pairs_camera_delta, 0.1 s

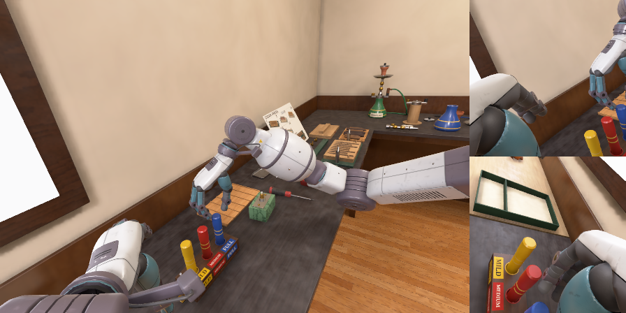R -59 159 679, 10 91 40, -91 25 -34, 34, tips 22 31 153, 34 85 155, 9 85 154. L -148 200 402, 10 62 78, 52 64 -57, 119, tips 22 14 152, 30 -130 154, 6 -130 154. Base. Camera 592, -10 -91 -40

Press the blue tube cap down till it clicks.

R: position x=+0 y=-1 z=+0 rotation rx=-0.4 ry=-0.9 rz=-0.5 grip=+1 thumb thumb_x=-1 thumb_y=+0 thumb_z=+0 index index_x=+0 index_y=+1 index_z=+0 middle middle_x=+0 middle_y=+1 middle_z=+0 | L: position x=+0 y=+0 z=+0 | base forward=+0 left=+0 turn_left=+0.0
